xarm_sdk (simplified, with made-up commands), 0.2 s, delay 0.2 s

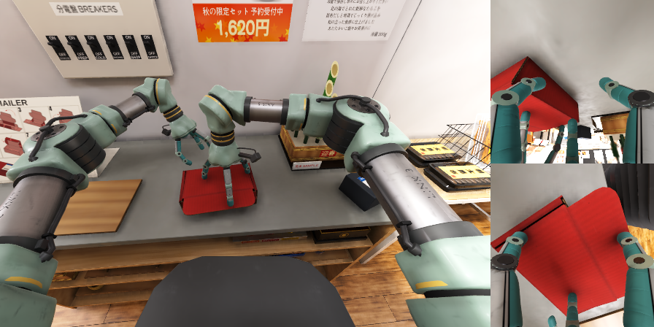R 474 56 92, -7 -1 -100, -64 76 4, 142, tips 0 -82 147, 71 41 147, -71 41 147. L 621 170 91, -12 -41 -90, 97 16 -20, 92, tips 0 55 147, 47 -27 147, -47 -27 147. Base. Head 0 42. Camera 111 1 498, 74 0 -67, 0 -100 0
right.set_servo_cartesian([473.6, 55.7, 92.4, 178.0, -3.4, -139.8])
right.set_gripper_position(850)
right.move_thumb(0.0, -81.9, 146.7)
right.move_index(70.9, 41.3, 146.7)
right.move_middle(-70.7, 41.3, 146.5)
left.set_servo_cartesian([620.7, 169.5, 90.5, -167.5, 22.1, 104.2])
left.set_gripper_position(552)
left.move_thumb(0.0, 54.7, 146.8)
left.move_index(46.9, -26.9, 147.0)
left.move_middle(-46.8, -26.6, 147.1)
base.move(0.0, 0.0, 0.0)
head.move(-0.1, 41.9)

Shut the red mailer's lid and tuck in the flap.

right.set_servo_cartesian([473.7, 56.0, 91.6, 178.0, -3.7, -139.6])
right.move_thumb(0.0, -81.9, 145.7)
right.move_index(69.8, 40.2, 147.3)
right.move_middle(-70.8, 41.1, 146.1)
left.set_servo_cartesian([612.9, 104.9, 40.9, -169.1, 22.0, 100.1])
left.set_gripper_position(554)
left.move_thumb(0.0, 54.9, 146.8)
left.move_index(47.2, -27.0, 147.0)
left.move_middle(-46.4, -26.9, 147.0)
base.move(0.0, -0.1, 0.0)
